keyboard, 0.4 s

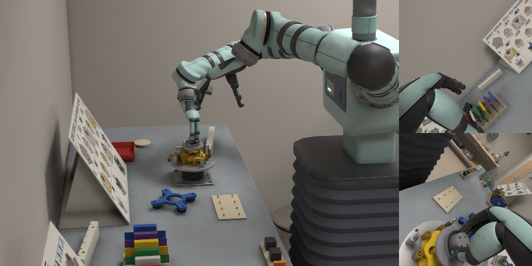R -16 718 1953, 0 100 0, 13 0 -99, 23, tips 13 22 104, 18 57 105, 4 58 105. L 48 455 1464, 0 100 0, 99 0 11, 81, tips 13 10 103, 18 -89 104, 3 -90 105. Base. Camera 859, 0 34 94, 100 0 0

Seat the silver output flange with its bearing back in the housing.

R> f2 e1 x15
